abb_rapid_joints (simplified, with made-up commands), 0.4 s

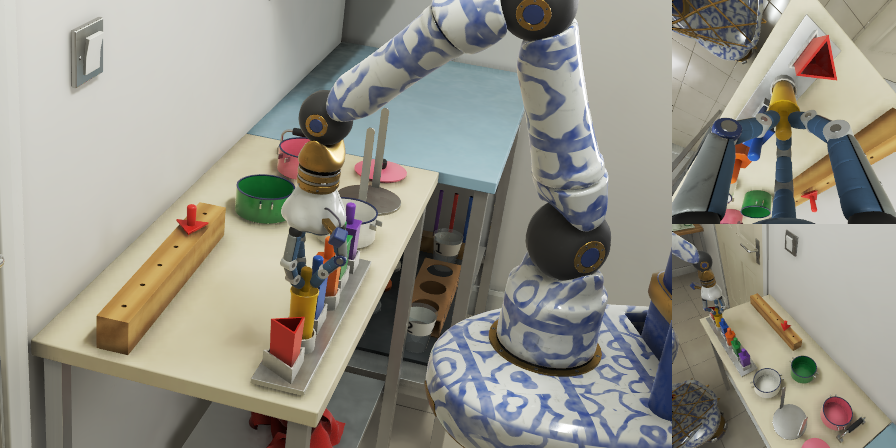R joints -14 13 -37 126 10 42 -14, 391 -127 132, 2 -3 -100, 96 -27 3, 11, tips 0 -14 146, 10 8 146, -12 7 146. Torso joints 509. Base. Camera 612 1194 885, -17 -88 -44, -98 14 10
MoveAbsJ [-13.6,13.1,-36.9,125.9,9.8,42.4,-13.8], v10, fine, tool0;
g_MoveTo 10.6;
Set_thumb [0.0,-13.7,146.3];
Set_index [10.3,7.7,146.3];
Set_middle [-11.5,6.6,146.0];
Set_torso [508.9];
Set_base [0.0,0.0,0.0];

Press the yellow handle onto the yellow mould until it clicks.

MoveAbsJ [-12.5,15.0,-36.0,126.8,11.7,39.9,-15.5], v40, fine, tool0;
g_MoveTo 12.5;
Set_thumb [0.0,-15.3,146.7];
Set_index [11.6,8.4,146.5];
Set_middle [-12.9,7.3,146.2];
Set_base [0.0,0.2,0.0];
